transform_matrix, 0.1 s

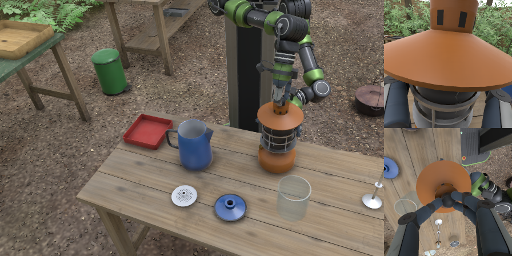R 503 240 306, -14 1 -99, -98 10 14, 17, tips 0 -18 145, 12 15 145, -12 16 146. L 498 240 185, 98 -20 -9, -20 -98 0, 126, tips 0 75 145, 12 -74 147, -12 -74 146. Base. Camera 1415 343 1002, -67 -33 -66, -35 93 -11
right matrix: -0.105 -0.985 -0.138 0.503 -0.994 0.105 0.006 0.240 0.009 0.138 -0.990 0.306; gripper: 0.017; thumb: 0.000 -0.018 0.145; index: 0.012 0.015 0.145; middle: -0.012 0.016 0.146
left matrix: 0.085 -0.199 0.976 0.498 -0.013 -0.980 -0.198 0.240 0.996 0.004 -0.086 0.185; gripper: 0.126; thumb: 0.000 0.075 0.145; index: 0.012 -0.074 0.147; middle: -0.012 -0.074 0.146
base: 0.000 0.000 0.000

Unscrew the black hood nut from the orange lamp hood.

right matrix: 0.438 -0.891 -0.116 0.504 -0.899 -0.434 -0.059 0.242 0.002 0.130 -0.992 0.306; gripper: 0.001; thumb: 0.000 0.007 0.133; index: 0.012 -0.003 0.138; middle: -0.012 -0.004 0.138
left matrix: 0.085 -0.198 0.976 0.498 -0.012 -0.980 -0.198 0.240 0.996 0.005 -0.086 0.184
